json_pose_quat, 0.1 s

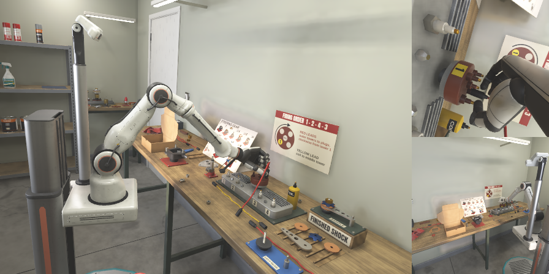R 857 10 146, 73 -54 -42, 59 81 -1, 17, tips 24 39 155, 24 94 157, 9 62 103, -14 57 90, -31 55 82. Base. Camera 169 -1140 681, 26 93 -27, 96 -25 8
{"arm": {"position": [0.857, 0.010, 0.146], "rotation": [0.510, 0.259, 0.802, -0.172], "gripper": 0.017, "thumb": [0.024, 0.039, 0.155], "index": [0.024, 0.094, 0.157], "middle": [0.009, 0.062, 0.103], "ring": [-0.014, 0.057, 0.090], "little": [-0.031, 0.055, 0.082]}, "base": [0.000, 0.000, 0.000]}

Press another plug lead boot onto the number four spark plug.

{"arm": {"position": [0.857, 0.010, 0.145], "thumb": [0.024, 0.040, 0.155], "index": [0.024, 0.093, 0.157], "middle": [0.009, 0.062, 0.105], "ring": [-0.014, 0.058, 0.093], "little": [-0.031, 0.056, 0.084]}}
